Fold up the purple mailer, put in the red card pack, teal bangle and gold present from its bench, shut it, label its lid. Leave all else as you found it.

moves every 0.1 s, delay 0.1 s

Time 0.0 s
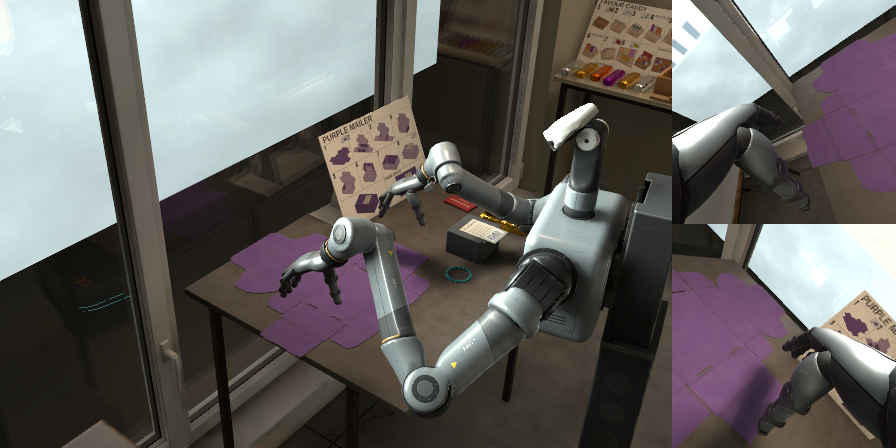C532 R544784710501600500411501545096t517487622i529606624m506607625r482607621e637788716 L487773608501600499589499455096t517513622i529394623m506393625r482393621e543776531

hold
B500500494
B499500479
R501500501 L500500501 B497500460
B496500448
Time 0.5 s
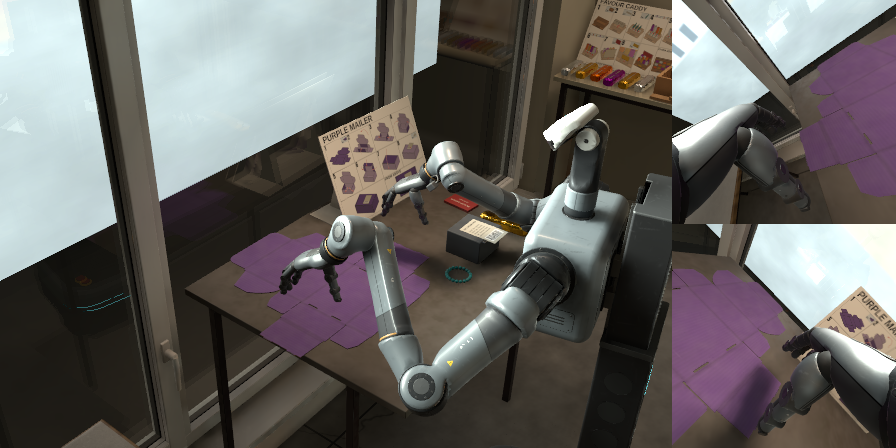C532 R548784713501600500412501548096t517487622i529606623m506607625r482607621e639788716 L487773613501600500587499452096t517513622i529394623m506393625r482393621e542776533

B497500447
L501499501 B498500458
B499500477
L499501498
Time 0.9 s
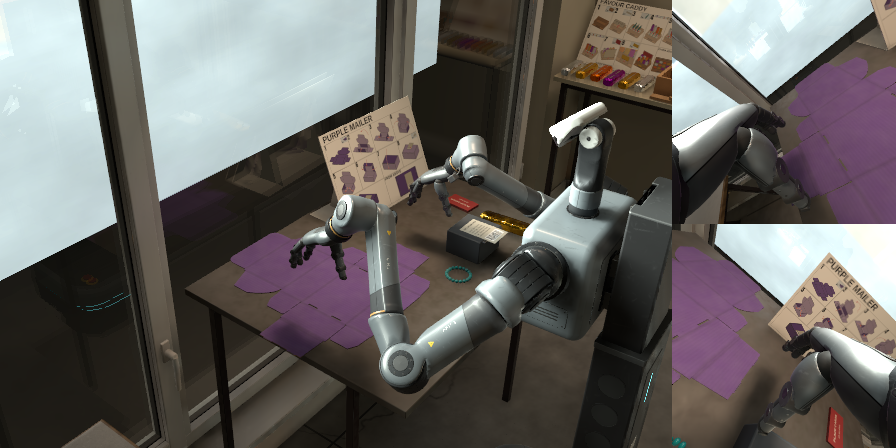C532 R566784725501600500420501560096t517487622i529606623m506607625r482607621e657788714 L491772635500600499580499440096t517513622i529394623m506393625r482393621e533776548

R498499498 L499500497
hold
R500500500 L500500500
hold
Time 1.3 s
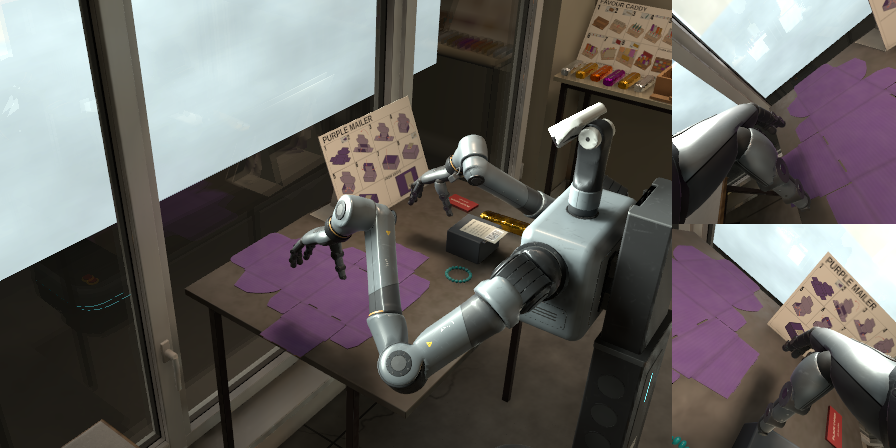C532 R565784724501600500420501560096t517487622i529606623m506607625r482607621e658788714 L491773634501600499580499440096t517513622i529394623m506393625r482393621e533776549

hold
hold
R499500499
R494498494501495500500e499496504
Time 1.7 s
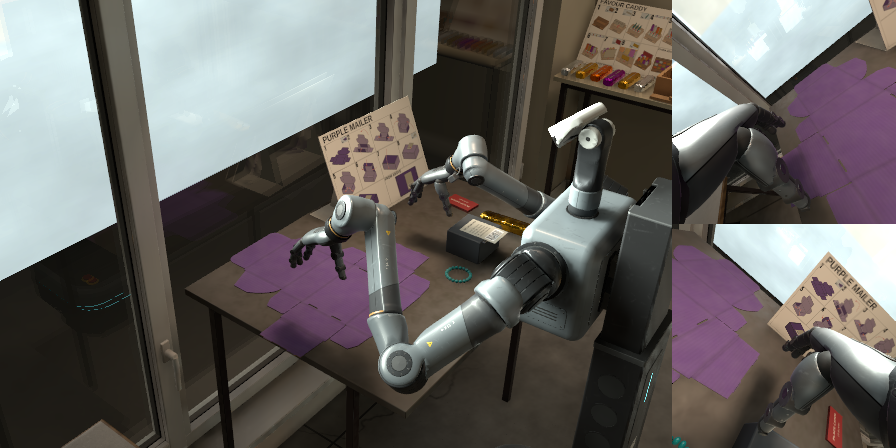C532 R565784724501600500420501560096t517487622i529606623m506607625r482607621e658788714 L491773634501600499580499440096t517513622i529394623m506393625r482393621e533776549

R483495482503486501500e498487511
R473494466504475502500e496475519
R469497452504466501500e496464525
R473504445503462500500e498455528
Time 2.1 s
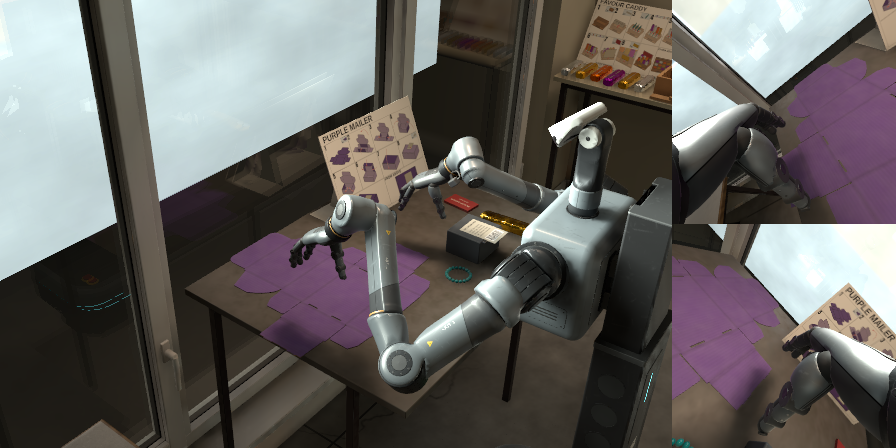C532 R557782714499600504407497536096t517487622i529606623m506607625r482607621e657782719 L491773634501600499580499440096t517513622i529394623m506393625r482393621e533776549

R484510447501464499500e501451526
R496514456498470498500e504453520
R503514469495477498500e507458514
R506511481494485499500e509467509
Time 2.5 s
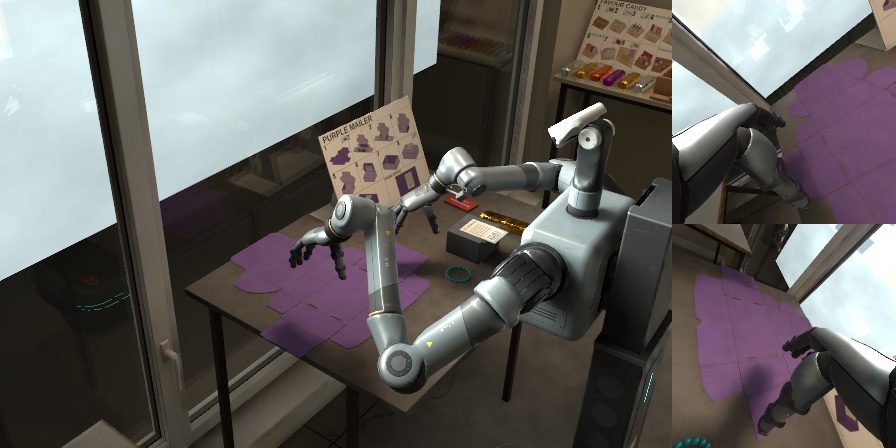C532 R551787693499600505401500488096t517487622i529606623m506607625r482607621e656762729 L491773634501600499580499440096t517513622i529394623m506393625r482393621e533776549

R505506490496492499500e506481505
R502502496498497500500e503492502
hold
hold
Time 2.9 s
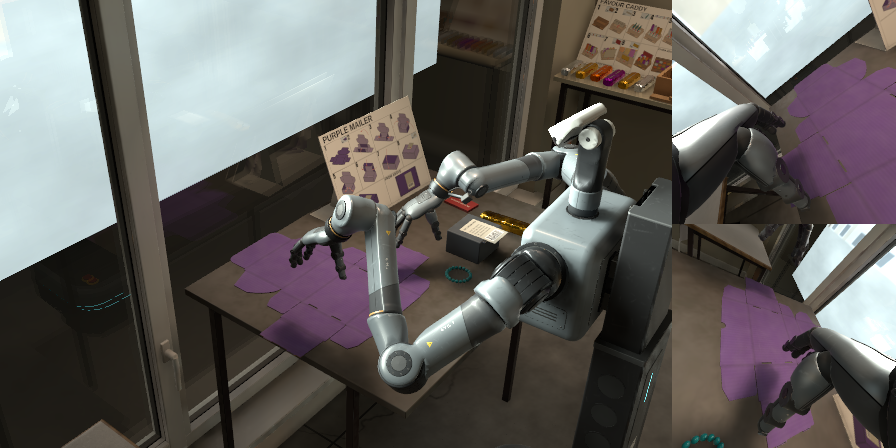C532 R553789689500600500402500478096t517487622i529606623m506607625r482607621e658753732 L491773634501600499580499440096t517513622i529394623m506393625r482393621e533776549

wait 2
Rm500492500r500498500
Rm500470495r502475501
Ri500499500m500447475r505446485
Rm500449455r504441460
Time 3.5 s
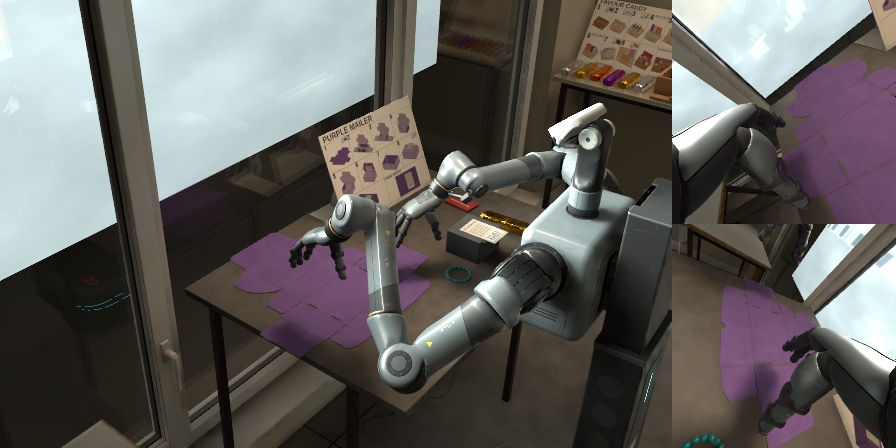C532 R553789689500600500402500478092t517487622i529606624m506586622r483591622e658753732 L491773634501600499580499440096t517513622i529394623m506393625r482393621e533776549

Rm500470458r502462447
Rr501486465
hold
Rm500499497r500500495
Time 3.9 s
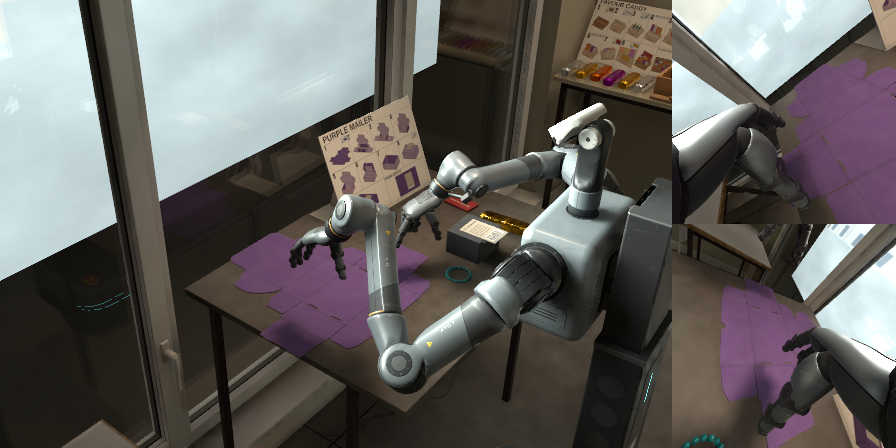C532 R553789689500600500402500478071t517487622i529605624m506544577r487540571e658753732 L491773634501600499580499440096t517513622i529394623m506393625r482393621e533776549

R500501500t500503501i499492502 L500501501500502500500
R500503500t500508502i499486502 L501506507500509500500
R500505500t500512501i499485498r500500499 L502511513500518500500
R500505500t500510501i499489495 L502516519500526500500
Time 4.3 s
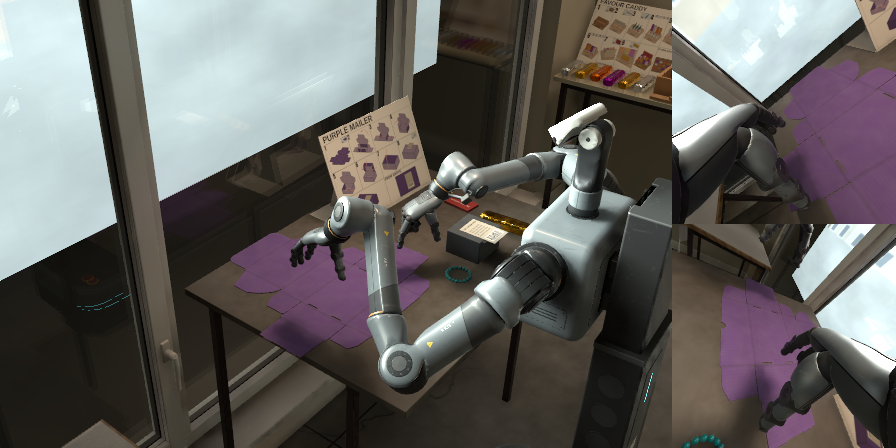C532 R553790689500600500402500478060t517492623i528594625m506544575r487540567e658753732 L491774636501600499574499433096t517513622i529394623m506393625r482393621e533776549

R500506500t500510497i499490488 L503519523500531500500
R500506500t500511491i499490486 L503520524501533500500
R500506500t500512486i500496493 L503520524501534500500
R500505500t500510488i500498497 L503521525501534500500
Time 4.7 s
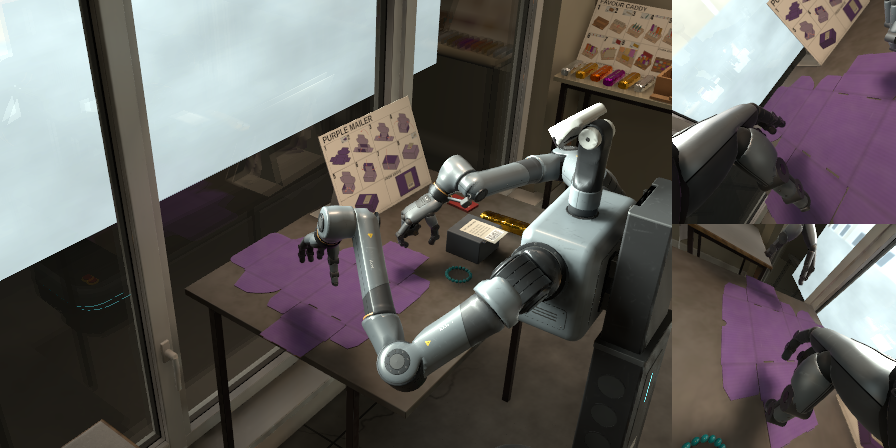C532 R553793689500600500402500478037t517508618i527579611m506544575r487540567e658754731 L492783645501600499536499407096t517513622i529394623m506393625r482393621e533777552

R500506500t500507500i499493497m500500499r500500499 L503520525501533500500
R500506500t500499500i500498498m500500501r500500499 L503519523501531500500
R500506500t500503499i500497500m500501500 L503518521501529501500
R500505500t500500495i500503500m500500501r500500501 L502517519500526501500
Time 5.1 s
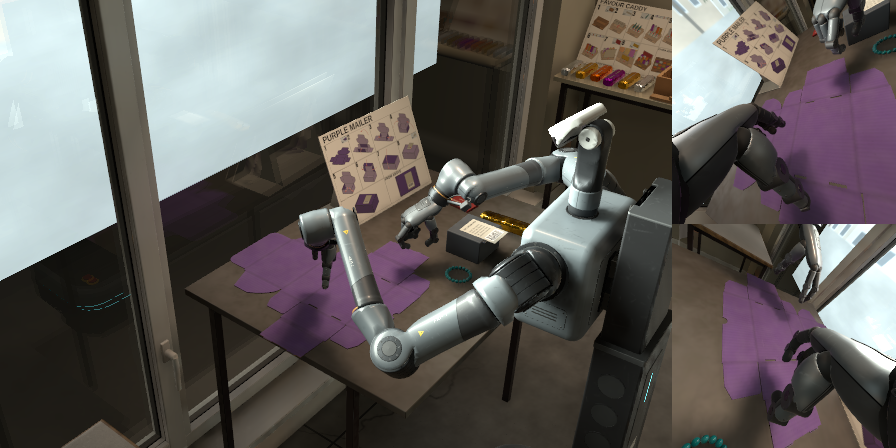C532 R553795689500600500402500478029t517514613i527575609m506544575r487540566e659756731 L493791656501600500488500401096t517513622i529394623m506393625r482393621e530776560

R501505500r500500501 L502515516500523500500
R501506500 L502514514501519500500
R500506500 L502514512501517500500
R500506500 L501514510500514501500
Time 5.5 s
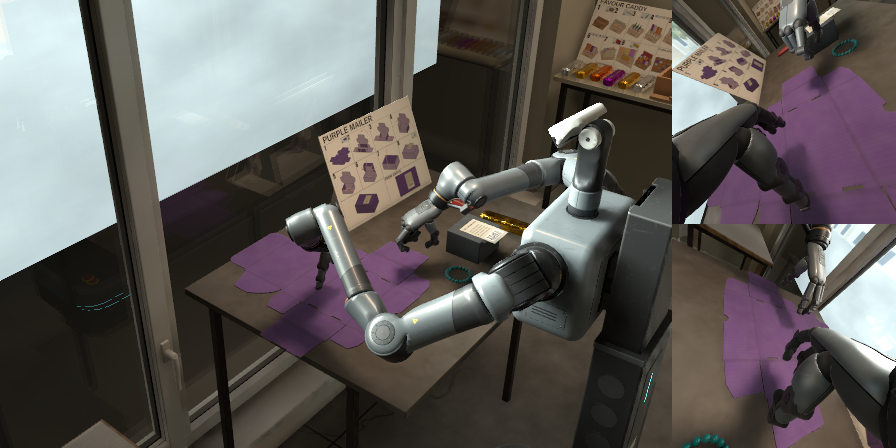C532 R553798689500600500402500478029t517515608i527577609m506544575r487540567e659757731 L494798663500600500456500410096t517513622i529394623m506393625r482393621e527774570

R500505500 L500513508500511501500
R500505500 L501513507500509500500
R500505500 L501511505500507500500
R500506500 L501512503500504500500
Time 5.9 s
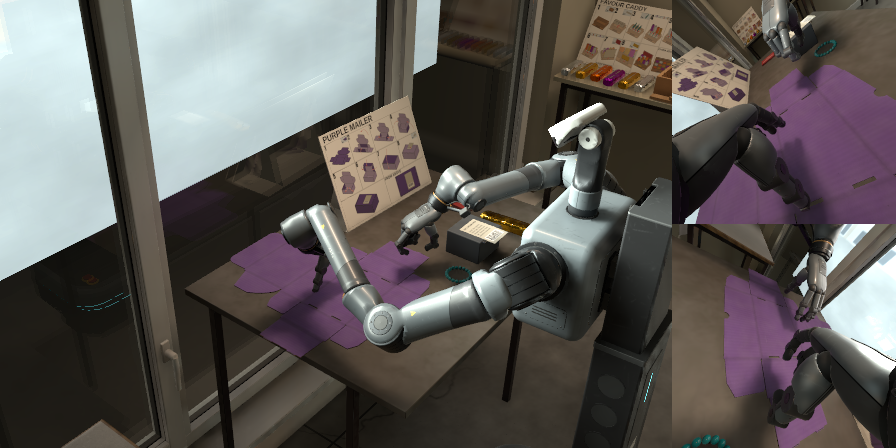C532 R553800689500600500402500478029t517515608i527577609m506544575r487540567e659758731 L495804666500600500442500419096t517513622i529394623m506393625r482393621e527773577

R500506500 L500511501500502500500
R500506499 L500510500
R501506500 L500509500
R501506500 L500509500
